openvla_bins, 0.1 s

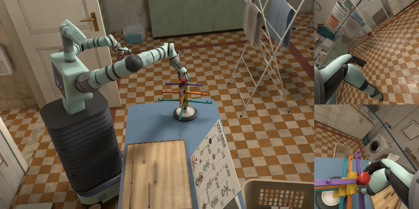R 155 -143 1783, 10 79 61, 62 43 -66, 38, tips 12 15 104, 20 66 105, 4 65 105. L -237 -357 2306, 10 79 61, -85 39 -36, 81, tips 13 10 103, 18 -89 104, 3 -90 105. Base. Camera 1256, -10 -78 -61

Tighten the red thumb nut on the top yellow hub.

128 128 128 124 96 104 123 128 127 128 128 127 128 128 128 128 128 128 128 128 128 128 255 128 128 128 128 128 128 128 128 128 128 128 128
